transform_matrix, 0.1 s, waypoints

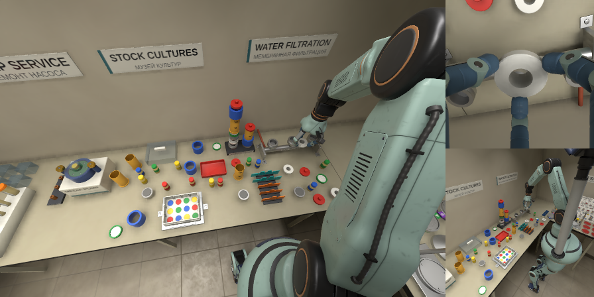R 439 -222 188, 1 1 -100, 68 73 1, 45, tips 0 -30 146, 27 16 146, -26 15 146. Base. Head -9 54. Camera 42 199 770, 58 -9 -81, -15 -99 0
matrix: -0.733 0.681 0.005 0.439 0.681 0.733 0.006 -0.222 0.000 0.008 -1.000 0.188; gripper: 0.045; thumb: 0.000 -0.030 0.146; index: 0.027 0.016 0.146; middle: -0.026 0.015 0.146
base: 0.000 0.000 0.000
head: -0.150 0.950

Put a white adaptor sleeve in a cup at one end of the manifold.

matrix: -0.606 0.795 0.005 0.473 0.795 0.606 0.007 -0.267 0.002 0.008 -1.000 0.198; gripper: 0.030; thumb: 0.000 -0.022 0.144; index: 0.016 0.010 0.142; middle: -0.016 0.009 0.142
